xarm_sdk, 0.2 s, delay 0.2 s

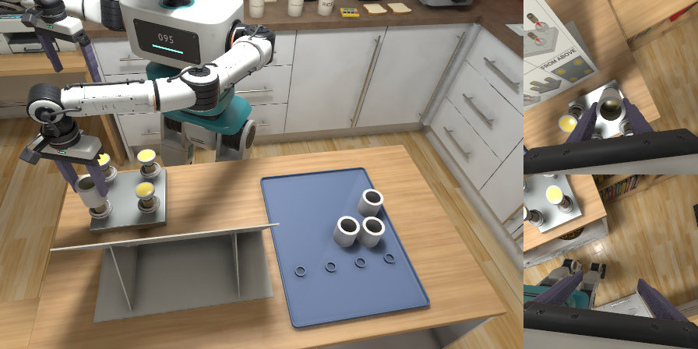R 259 -259 232, 0 0 -100, 0 -100 0, 128. L 564 0 150, 0 0 -100, 20 -98 0, 57. Base. Camera 928 560 837, -63 -20 -75, -35 93 5
right.set_servo_cartesian([259.3, -259.2, 232.2, -179.9, 0.0, 0.0])
right.set_gripper_position(850)
left.set_servo_cartesian([563.7, 0.4, 149.8, -180.0, -0.1, 11.4])
left.set_gripper_position(380)
base.move(0.0, 0.0, 0.0)

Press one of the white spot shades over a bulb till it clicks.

right.set_servo_cartesian([259.3, -259.2, 232.1, -179.9, 0.0, 0.0])
left.set_servo_cartesian([563.9, 0.5, 112.6, -179.9, -0.1, 11.5])
left.set_gripper_position(319)
